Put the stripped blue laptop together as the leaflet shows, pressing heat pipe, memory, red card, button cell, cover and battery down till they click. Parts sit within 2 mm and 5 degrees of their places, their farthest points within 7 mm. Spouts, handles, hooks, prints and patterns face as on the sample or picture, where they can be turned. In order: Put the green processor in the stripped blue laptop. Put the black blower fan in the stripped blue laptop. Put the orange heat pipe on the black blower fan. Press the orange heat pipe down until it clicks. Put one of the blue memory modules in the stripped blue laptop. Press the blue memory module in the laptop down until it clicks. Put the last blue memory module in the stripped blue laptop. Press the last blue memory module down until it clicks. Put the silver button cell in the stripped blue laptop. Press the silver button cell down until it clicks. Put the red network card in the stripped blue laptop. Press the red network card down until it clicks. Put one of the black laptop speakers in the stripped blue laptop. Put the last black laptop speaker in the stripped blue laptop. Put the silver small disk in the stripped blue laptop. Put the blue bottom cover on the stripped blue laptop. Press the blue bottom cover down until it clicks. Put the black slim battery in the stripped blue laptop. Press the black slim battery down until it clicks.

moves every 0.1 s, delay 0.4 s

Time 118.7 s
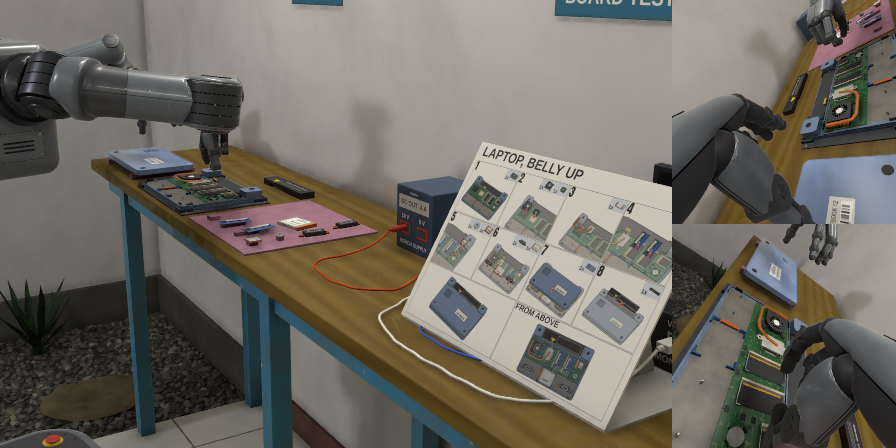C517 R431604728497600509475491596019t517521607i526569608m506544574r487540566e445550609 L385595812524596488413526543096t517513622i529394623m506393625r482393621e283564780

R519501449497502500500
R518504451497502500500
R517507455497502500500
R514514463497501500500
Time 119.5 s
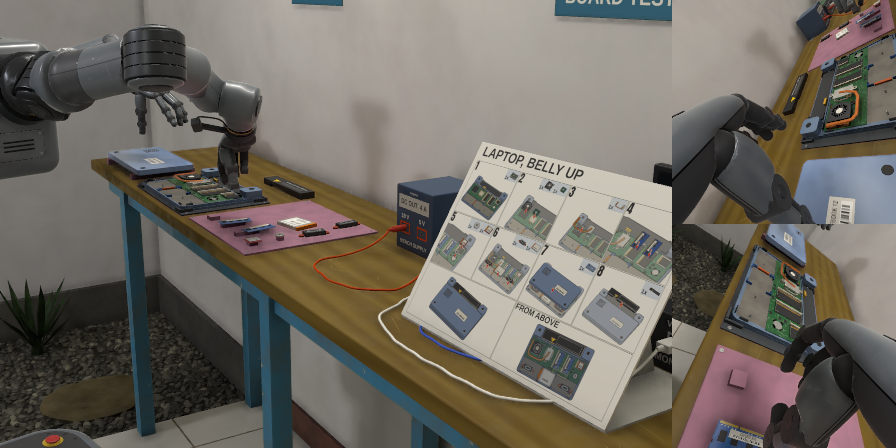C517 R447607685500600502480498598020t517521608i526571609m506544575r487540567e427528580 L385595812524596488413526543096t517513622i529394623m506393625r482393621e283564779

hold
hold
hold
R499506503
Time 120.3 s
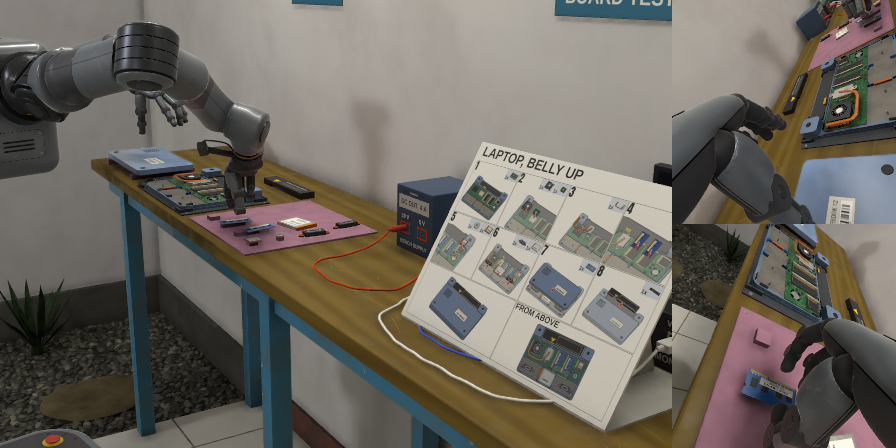C517 R449616678500600500481500598020t517521608i526571609m506544575r487540567e428530580 L385595812524596488413526543096t517513622i529394623m506393625r482393621e283564779

R500502500
hold
hold
Rt500503500i500497500
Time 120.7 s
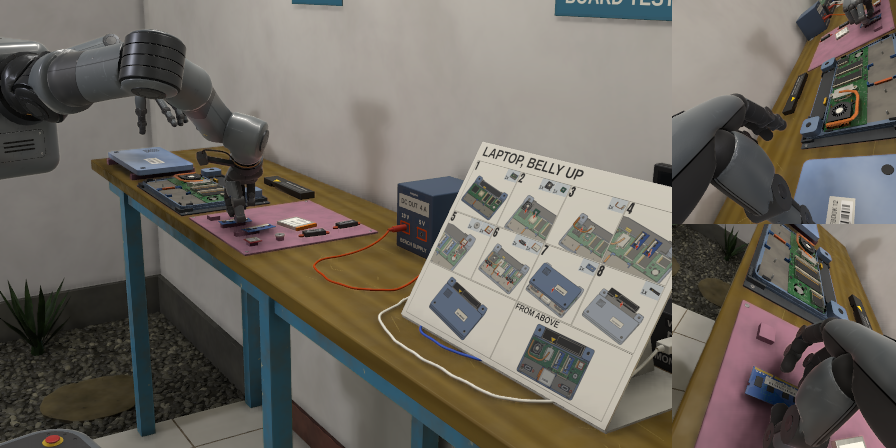C517 R449622680500600501481499598020t517521608i526571609m506544575r487540567e429533581 L385595812524597488413526543096t517513622i529394623m506393625r482393621e283564779

Rt500505500i500495500
hold
Ri500495500
Rt500502500i500495500
Ri500495500
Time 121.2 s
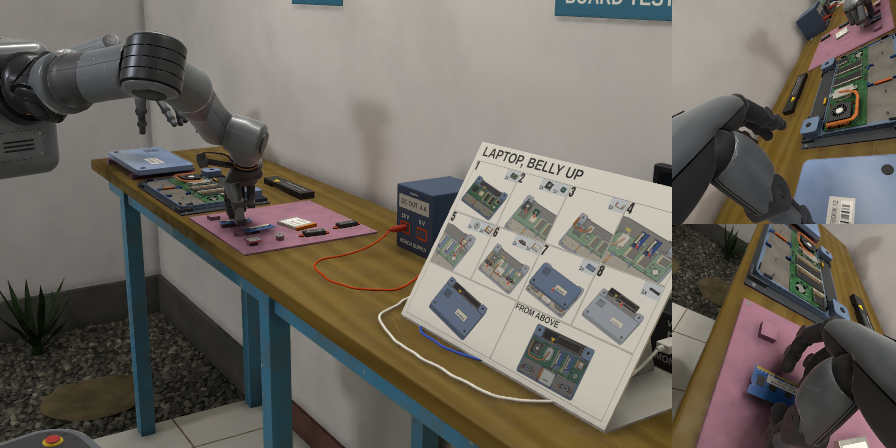C517 R449622680501600501481499598018t517522608i526570609m506544575r487540567e429533581 L385595812524596488413526543096t517513622i529394623m506393625r482393621e283564779

Rt500499499i500499499r500500499
Rt501502498i500498498m500500497r500500497
hold
Rt501505499i500496499m500500497r500500497
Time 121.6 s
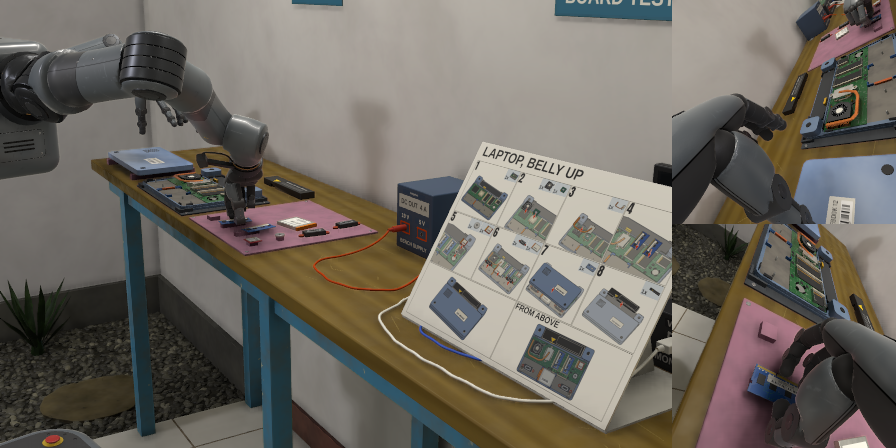C517 R449622680501600501481499598012t517525608i526564609m506544575r487540567e429533581 L385595812524596488413526543096t517513622i529394623m506393625r482393621e283564779

Rt500504499m500500497r500500497
Rm500500497r500500497
Rm500500497r500500497
R500499500
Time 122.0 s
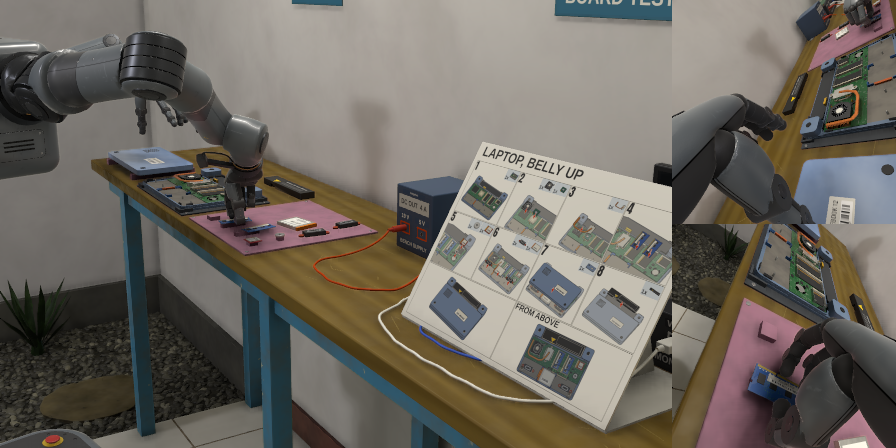C517 R449622680501600501481499598012t518526607i526565609m506544572r487540564e429533581 L385595812524596488413526543096t517513622i529394623m506393625r482393621e283564779

R500492500m500500497r500501498
R500484501
R499478504
R496476509500499500500m500501498r500501498
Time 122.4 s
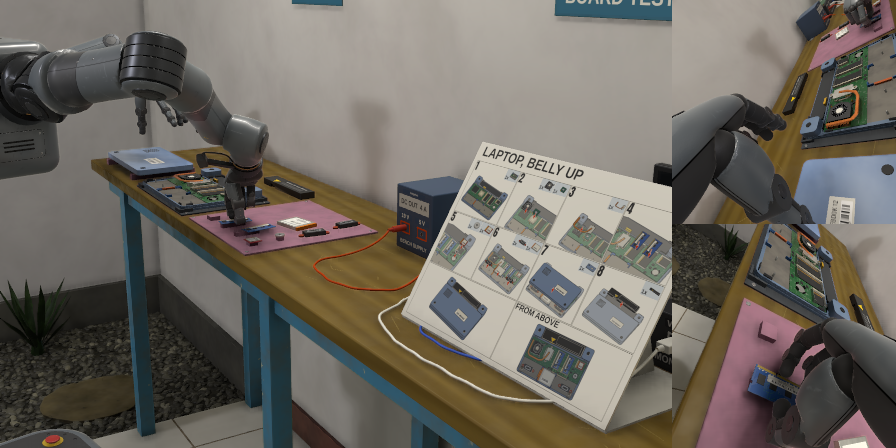C517 R449622680501600501481499598012t517526608i526565610m506544569r487540561e429533581 L385595812524596488413526543096t517513622i529394623m506393625r482393621e283564779

R493478520501498500500
R489482530501498501500
R486489538502498502500
R484494544502498501500e521520525
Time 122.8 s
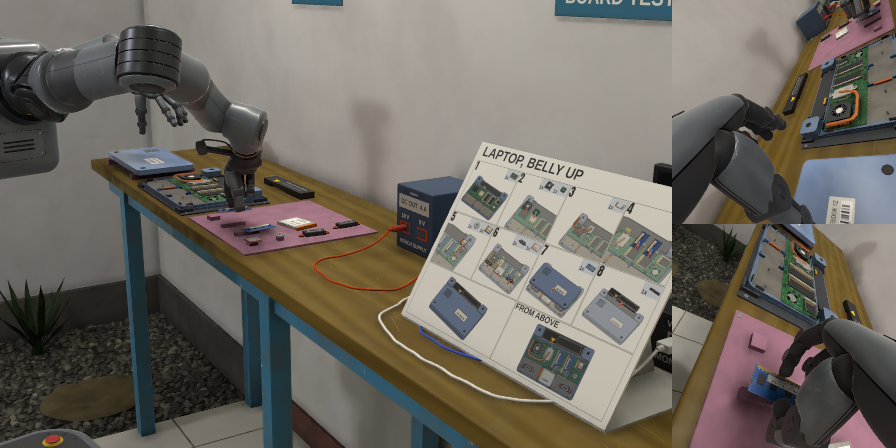C517 R449614681501600501481499598012t517526608i526565610m506544566r487541559e428531580 L385595812524596488413526543096t517513622i529394623m506393625r482393621e283564779

R483498548502497501500
R482499550503497501500
R482500550503498501500
R482500550503498501500
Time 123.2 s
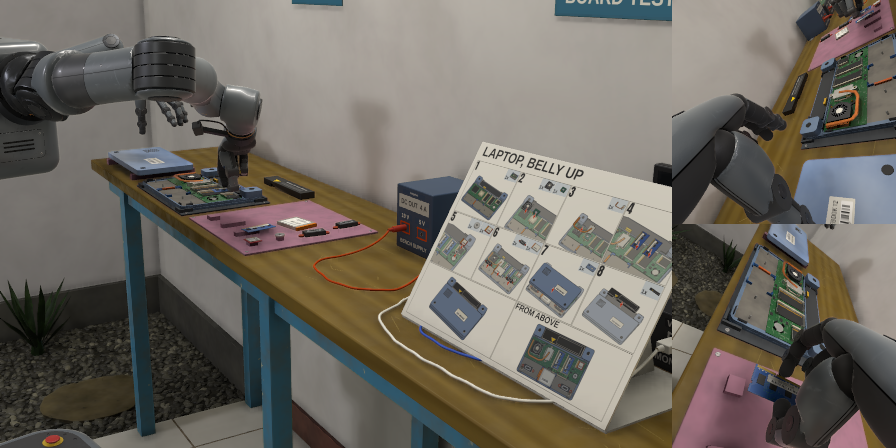C517 R444608695499600503478497598012t517526608i526565610m506545565r487542558e433535585 L385595812524597489413526543096t517513622i529394623m506393625r482393621e283564779

R482500550503497501500
R482500549503497501500e509516544
R482502548503497502500
R484506544503498501500
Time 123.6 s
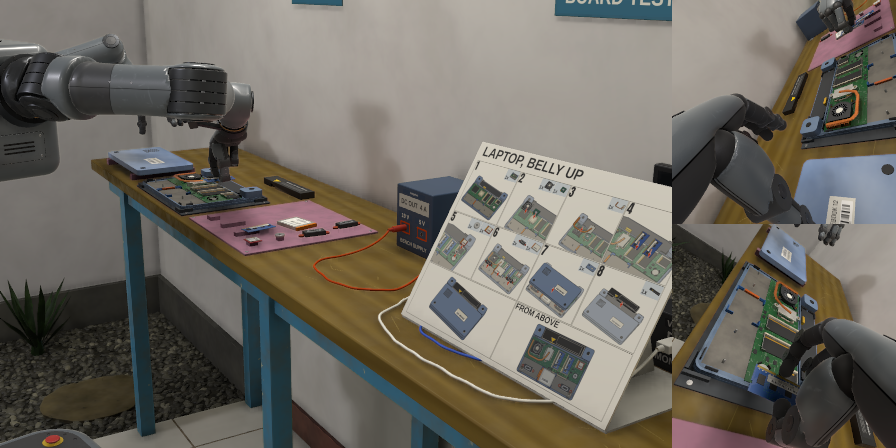C517 R436607718497600506474494596012t517526608i526565610m506545565r487542558e443546601 L385595812524597489413526543096t517513622i529394623m506393625r482393621e283565780

R487513537503498501500
R489519529
R494521517502499500500
R498520507
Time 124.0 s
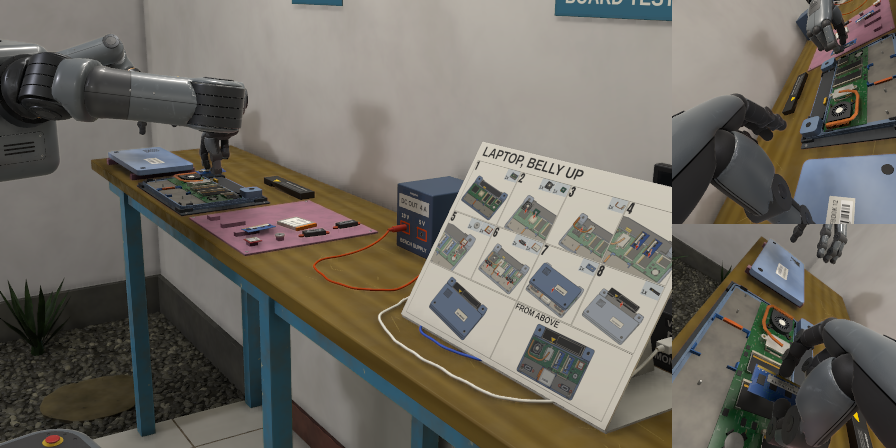C517 R427608742494599509469490595012t517526608i526565610m506545565r487542558e447556625 L385595812524597488413526543096t517513622i529394623m506393625r482393621e283565780

R500512501
hold
R500500500
hold
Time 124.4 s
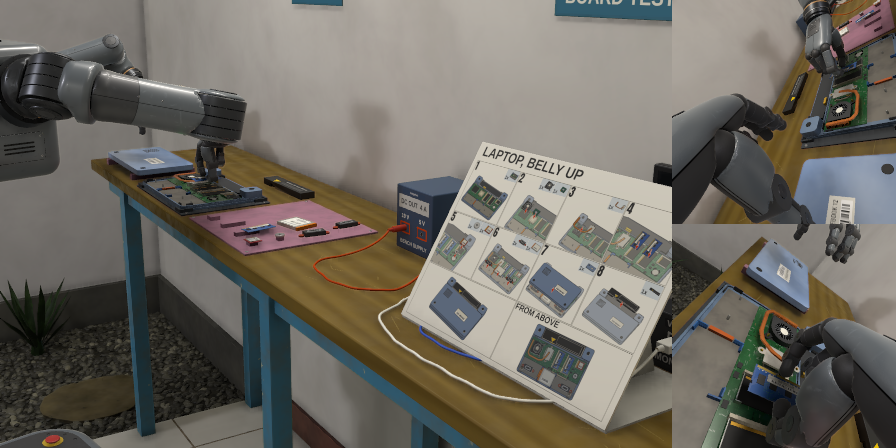C517 R424617751493599511467487594012t517526608i526565610m506545565r487542558e446562634 L385595812524597488413526543096t517513622i529394623m506393625r482393621e283565780

hold
R500501499501500501500t501503499i500494497
R499503498502500501500
R499505499
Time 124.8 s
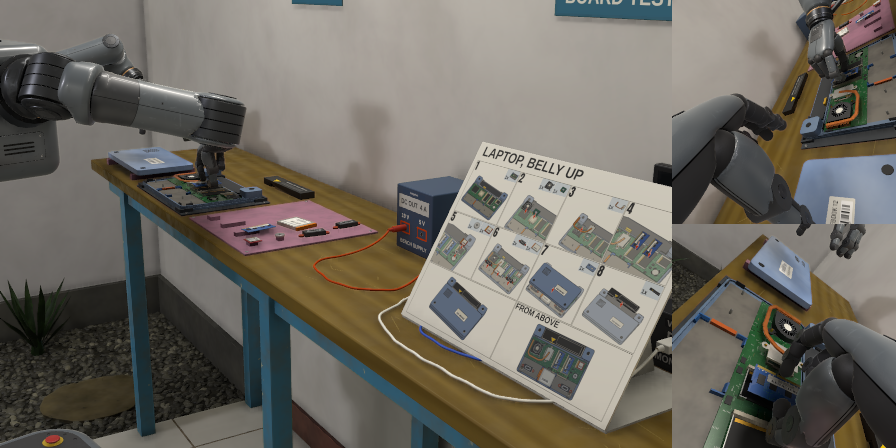C517 R424618751493599511468487594012t517526608i526565610m506545565r487542558e446563634 L385595812524596488413526543096t517513622i529394623m506393625r482393621e283565780

R500505499
hold
R500502500
hold
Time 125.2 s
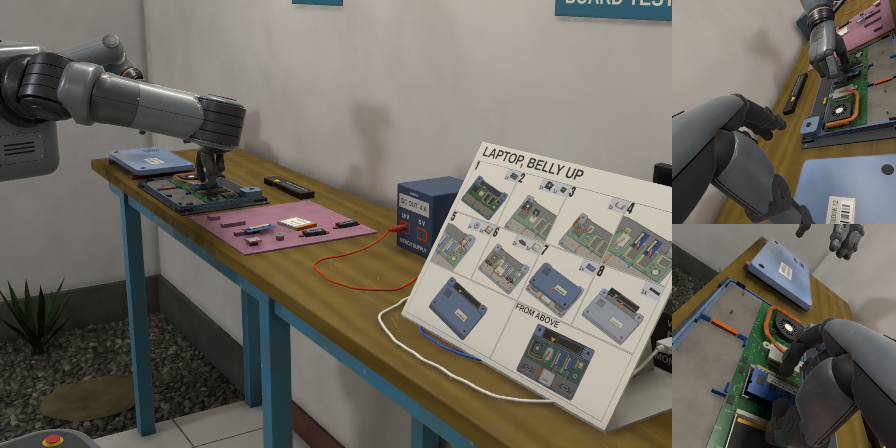C517 R424619751493599513468485594013t517526608i526565609m506545565r487542558e446564633 L385595812524596488413526543096t517513622i529394623m506393625r482393621e283565780

hold
R500498500
R500496500
R500496500
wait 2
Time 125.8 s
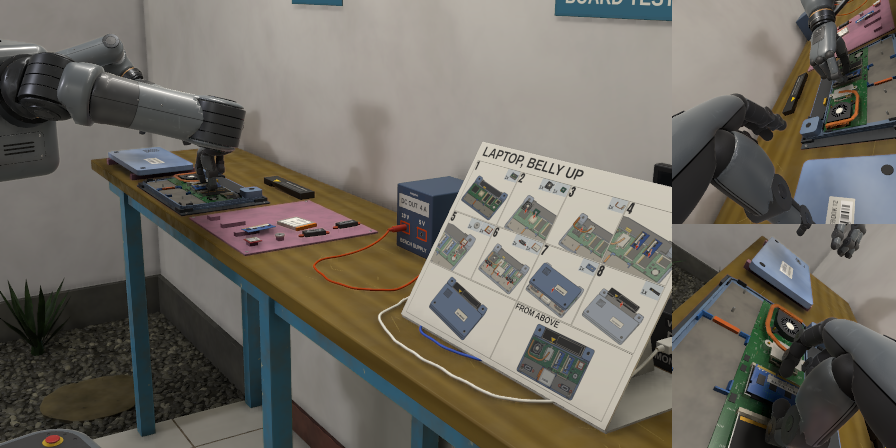C517 R424619751493599513468485594012t517526608i526565609m506545565r487542558e446564633 L385595812524596488413526543096t517513622i529394623m506393625r482393621e283565780

hold
R501501500499500499500
R502502500497500498500
R501503500
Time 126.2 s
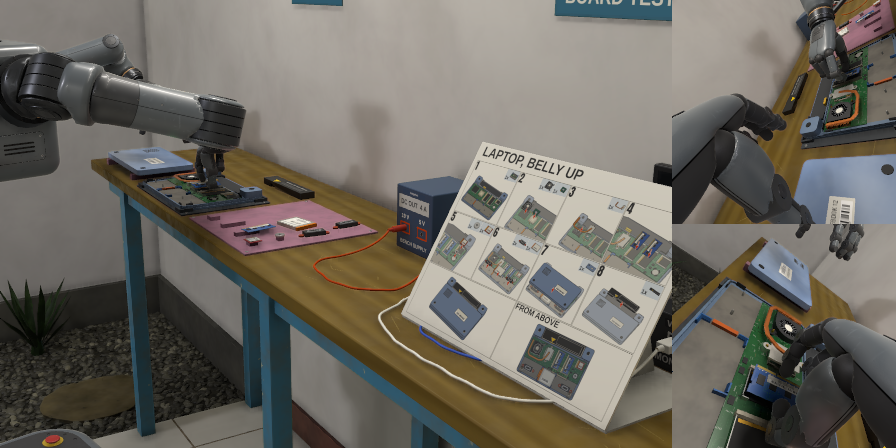C517 R424618751493599513468485594013t517526608i526565609m506545565r487542558e446563633 L385595812524596488413526543096t517513622i529394623m506393625r482393621e283565780

R499504500499499499500
hold
R500501500500500500500
hold
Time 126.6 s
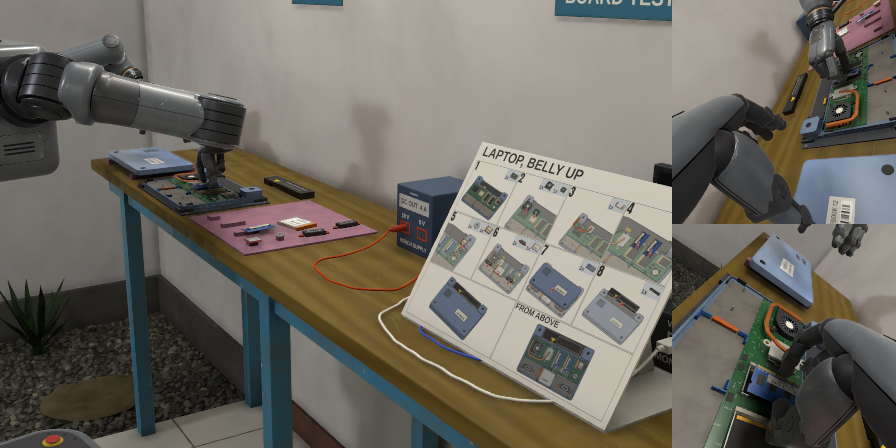C517 R424619751494599511468488594013t517526608i526565609m506545565r487542558e446563634 L385595812524596488413526543096t517513622i529394623m506393625r482393621e283565780

hold
Rt500502499i500497499
Rt500500501i500499500
Rt500499500i500501500
Rt500498500i500502500
Rt500497500i500503500
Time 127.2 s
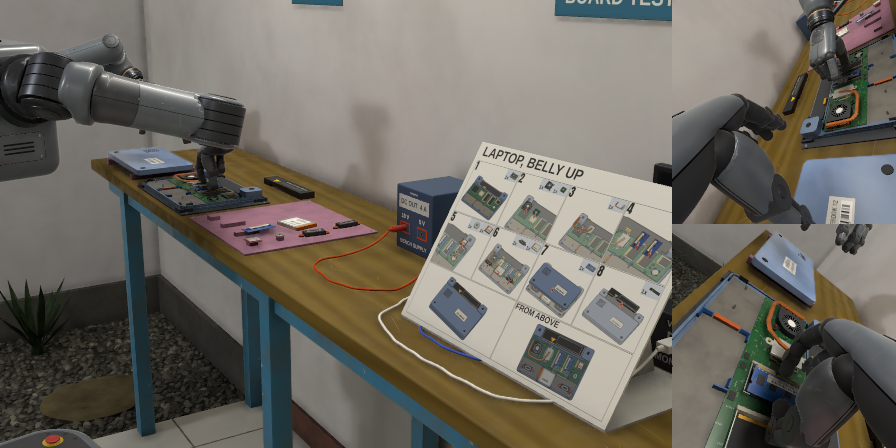C517 R424620751495599510467489594013t517526608i526565609m506545565r487542558e446563635 L385595812524596488413526543096t517513622i529394623m506393625r482393621e283565780

Rt500496500i500503500
hold
Rt500496501
hold
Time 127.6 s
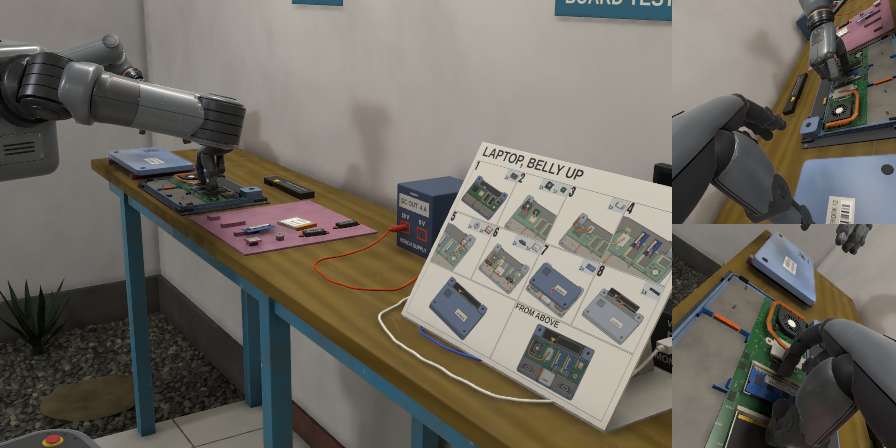C517 R424620751495599510467489594014t517525608i526566609m506545565r487542558e446563635 L385595812524596488413526543096t517513622i529394623m506393625r482393621e283565780

Rt500497501
Rt500497501
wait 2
R500494499t501491501i501507500m500499504r500499503
R500487499t501483505i501512504m500499506r500499505
R500481502t500482511i501517511m500499507r500499505
R498480505501500500500t499487514i501513515m500500506r500499506e502488502
